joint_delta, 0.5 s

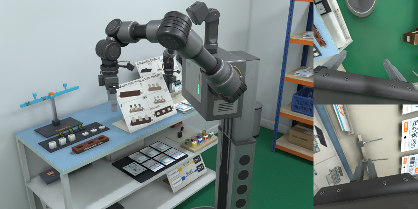R joints 47 106 -122 65 -21 35 40, 7 -839 870, -1 1 -100, -49 87 1, 13. L joints 137 17 -125 88 -74 45 153, 545 203 1232, 0 0 -100, 0 100 0, 110. Torso joints 777. Base. Camera 664 1402 1703, -22 -90 -38, -97 25 -2

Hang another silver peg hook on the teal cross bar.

R428530644546416482492487 L499500499499500500499500 B500500500
